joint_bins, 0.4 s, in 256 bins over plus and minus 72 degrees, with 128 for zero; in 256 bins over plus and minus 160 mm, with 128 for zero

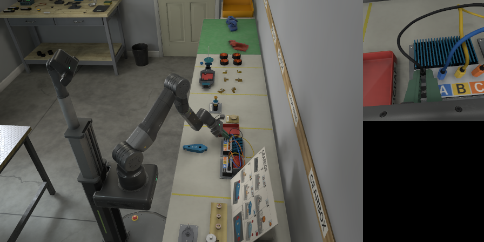R joints -50 61 90 -94 34 136, 563 415 59, 71 -2 -71, -1 -100 1, 8. Torso joints 532. Base. Camera 513 -1015 1350, -13 77 -63, 99 12 -5

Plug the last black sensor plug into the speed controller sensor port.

128 128 128 128 127 128 44 128 128 128 128
